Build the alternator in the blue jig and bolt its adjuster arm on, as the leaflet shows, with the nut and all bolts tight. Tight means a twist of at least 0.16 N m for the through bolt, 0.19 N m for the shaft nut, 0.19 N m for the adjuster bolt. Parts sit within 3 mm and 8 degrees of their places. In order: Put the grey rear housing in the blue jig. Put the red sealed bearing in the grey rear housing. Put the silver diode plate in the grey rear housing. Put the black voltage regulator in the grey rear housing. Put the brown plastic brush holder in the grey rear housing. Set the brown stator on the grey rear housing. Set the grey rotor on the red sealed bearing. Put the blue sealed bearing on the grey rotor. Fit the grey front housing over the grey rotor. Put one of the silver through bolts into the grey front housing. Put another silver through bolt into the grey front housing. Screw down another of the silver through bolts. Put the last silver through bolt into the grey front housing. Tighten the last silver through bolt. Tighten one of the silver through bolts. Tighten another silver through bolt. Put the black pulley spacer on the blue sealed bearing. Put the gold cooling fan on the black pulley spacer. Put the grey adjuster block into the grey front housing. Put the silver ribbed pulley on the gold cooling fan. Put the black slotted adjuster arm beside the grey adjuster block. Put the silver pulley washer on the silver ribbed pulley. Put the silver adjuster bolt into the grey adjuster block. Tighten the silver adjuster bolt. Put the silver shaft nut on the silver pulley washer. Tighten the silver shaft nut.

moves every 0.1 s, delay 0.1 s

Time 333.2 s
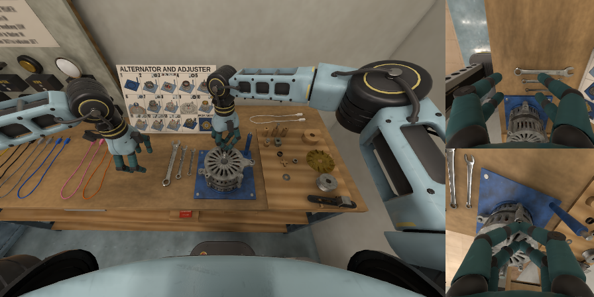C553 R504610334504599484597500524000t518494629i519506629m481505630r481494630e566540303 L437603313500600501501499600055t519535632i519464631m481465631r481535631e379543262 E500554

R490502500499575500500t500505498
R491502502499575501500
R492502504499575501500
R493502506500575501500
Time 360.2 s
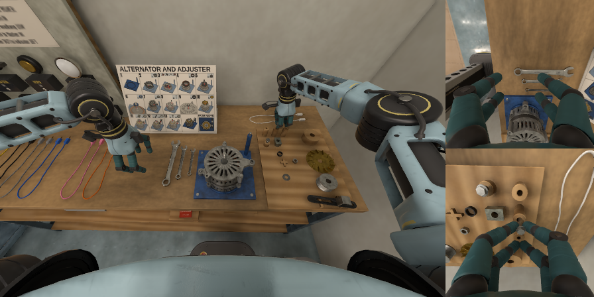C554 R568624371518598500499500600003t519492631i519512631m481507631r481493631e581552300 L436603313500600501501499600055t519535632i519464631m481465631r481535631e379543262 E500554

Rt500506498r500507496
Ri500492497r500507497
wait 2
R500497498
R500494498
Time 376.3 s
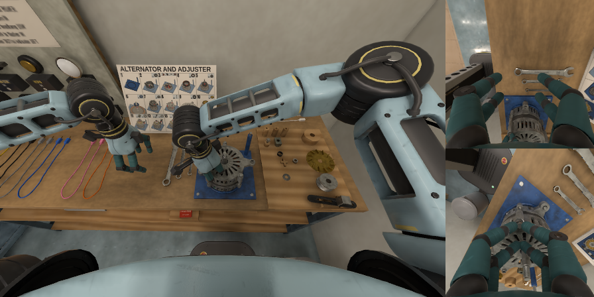C553 R492611307514599507452500588005t519489630i519510630m481506630r481494630e558534302 L437603313500600501501499600055t519535632i519464631m481465631r481535631e379543263 E500554

R502501488500575499500
R499501488500576500500
R497501489499576500500t500503499i500494498m500493497r500507497e503498500
R495501489499576500500
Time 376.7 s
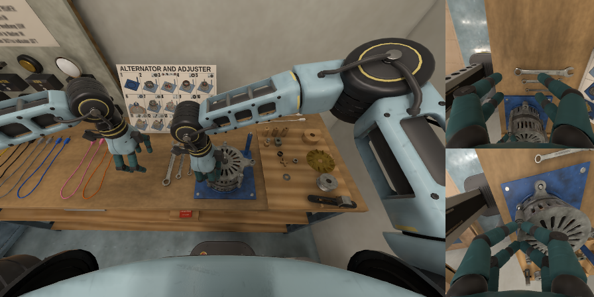C553 R493610303516599495532500595004t519490630i519510630m481506630r481494630e557533301 L437602313500600501501499600055t519535632i519464631m481465631r481535631e379543262 E500554

R493501491499576500500
R492501493499576500500
R491500495499576500500
R490500497499576500500e506487496
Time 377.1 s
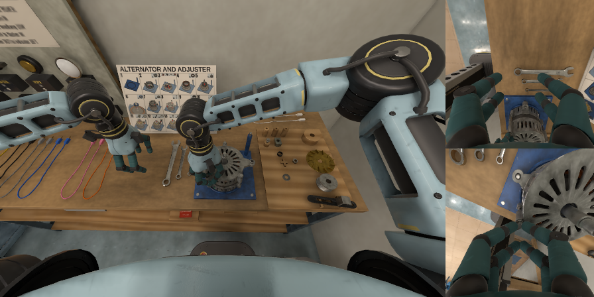C554 R490611300504599484596501527005t519490630i519511630m481506630r481494631e560531301 L437603313500600501501499600055t519535632i519464631m481465631r481535631e379543262 E500554

R490500499499576500500
R490500501499575500500
R491500504499575501500
R492501506499575501500
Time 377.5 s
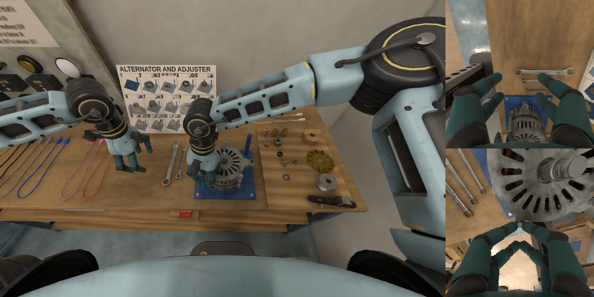C554 R486611301492599485589500454005t519490630i519511630m481506630r481494631e560526299 L437603313500600500501500600055t519535632i519464631m481465631r481535631e379543262 E500554

R494501507499575501500e490471487
R496500508499575501500
R498500509500575501500
R500500510500575501500
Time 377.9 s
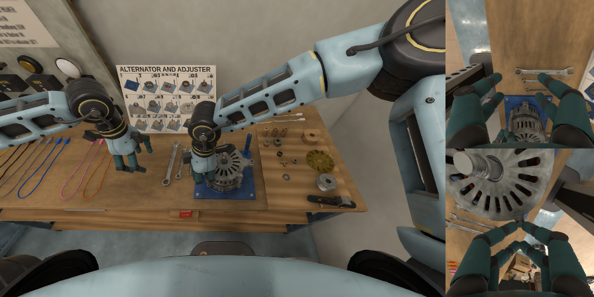C553 R484611304483599496524500403005t519489630i519510630m481506630r481494631e558517295 L436603313500600500501500600055t519535632i519464631m481465631r481535631e379543262 E500554

R503500509500575501500
R506501508500574501500
R507501506500564500500
R506501504500550500500
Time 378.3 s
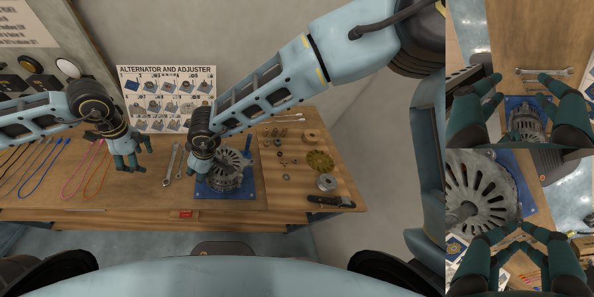C553 R484611307486598510443500418005t519489630i519509630m481506630r481494631e548506287 L437603313500600500501500600055t519535632i519464631m481465631r481535631e379543262 E500554

R505500502500531500500
R503500501500516500500
hold
hold
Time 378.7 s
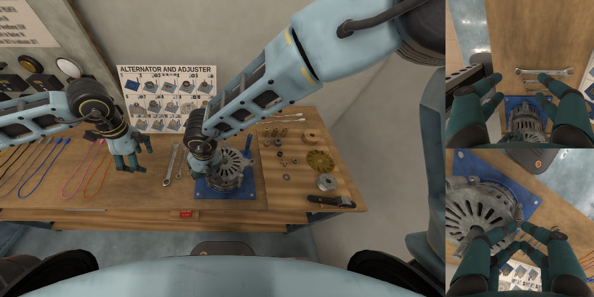C553 R486611309491599515413500451005t518489630i519509630m481506630r481494631e542502281 L437603313500600501501499600055t519535632i519464631m481465631r481535631e379543263 E500554

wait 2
Rt500502500i500497499m500497499r500503499
Rt500501500i500501500m500499500r500499500
Rt500498500i500502500m500502500r500498500
Rt500497500i500503500m500503500r500497500
hold
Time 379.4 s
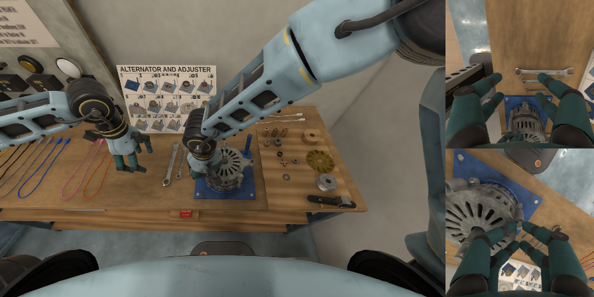C553 R486611309492599515412500452008t518488630i519511630m481507631r481492631e541502281 L437603313500600501501499600055t519535632i519464631m481465631r481535631e379543263 E500554

Rt500498500
Rt500501500m500505500r500495500
Rt500501500i500501500m500505500r500495500
R501496498500495500500t500500501i500502501m500505500r500495500
R499490498500485500500
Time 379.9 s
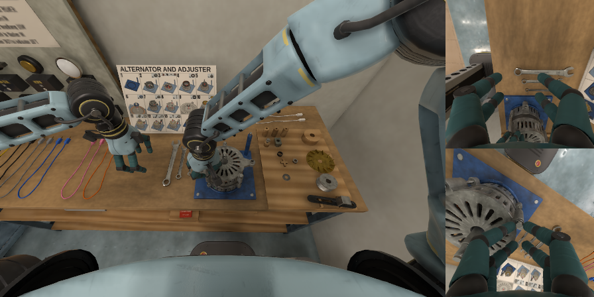C553 R486611309492599515412500452011t518486631i519513630m481512631r481488631e541502281 L437603313500600501501499600055t519535632i519464631m481465631r481535631e379543262 E500554

R497484497499469499500t500499500
R495480495498451498500
R494479493498437497500
R495478491498430496500
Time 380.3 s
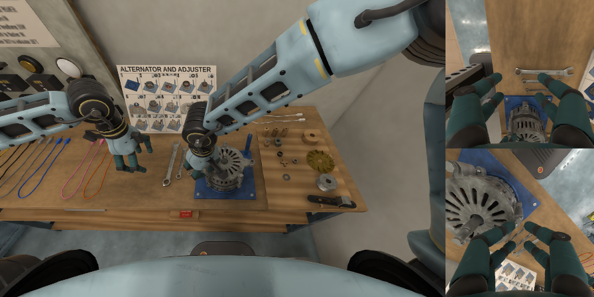C553 R485607308489599511430500429013t518485631i519515631m481515631r481485631e548503284 L437603313500600501501499600055t519535632i519464631m481465631r481535631e379543263 E500554

R497479489499427496500
R499480488500426496500
R502484487500425497500
R505490487501425498500
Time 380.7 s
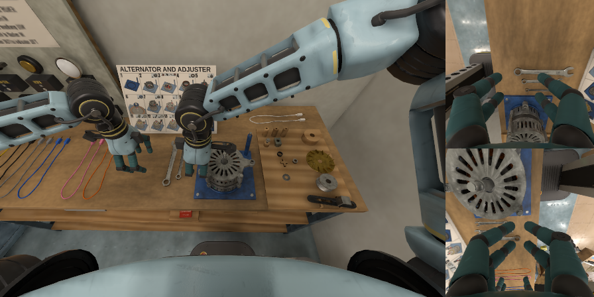C553 R483600304489599500503501400013t518485631i519515631m481515631r481485631e557511291 L437603313500600501501499600055t519535632i519464631m481465631r481535631e379543262 E500554

R508495489501425499500
R510499490500425500500e508521511
R512500492500425500500e506519509
R512500494500425500500e506518508
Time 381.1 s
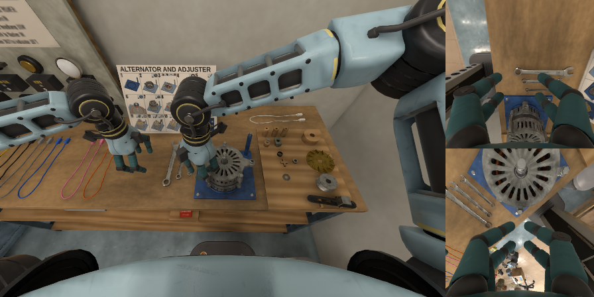C553 R485597301494600494578500437013t518485631i519515631m481515631r481485631e561518296 L437603313500600501501499600055t519535632i519464631m481465631r481535631e379543262 E500554

R513500497500425500500e505516507
R513500500500425500500
R512500502500433500500
R509499503500446500500
